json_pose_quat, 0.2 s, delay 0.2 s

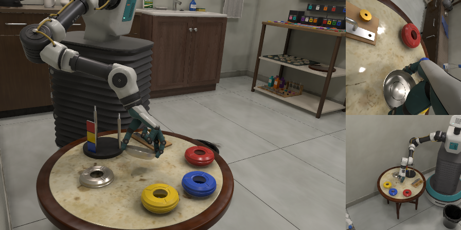R 438 -502 575, -4 -39 -92, 85 47 -24, 91, tips 16 -5 124, 23 102 125, 6 100 125, -10 43 56, -22 42 51. Base. Camera 791 -1237 1030, -30 87 -38, 93 35 6
{"arm": {"position": [0.438, -0.502, 0.575], "rotation": [0.080, 0.480, 0.854, -0.185], "gripper": 0.091, "thumb": [0.016, -0.005, 0.124], "index": [0.023, 0.102, 0.125], "middle": [0.006, 0.100, 0.125], "ring": [-0.010, 0.043, 0.056], "little": [-0.022, 0.042, 0.051]}, "base": [0.000, 0.000, 0.000]}

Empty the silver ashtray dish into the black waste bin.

{"arm": {"position": [0.438, -0.508, 0.554], "rotation": [0.027, 0.548, 0.834, -0.053], "gripper": 0.076, "thumb": [0.015, 0.017, 0.126], "index": [0.022, 0.089, 0.128], "middle": [0.006, 0.089, 0.125], "ring": [-0.010, 0.043, 0.055]}}
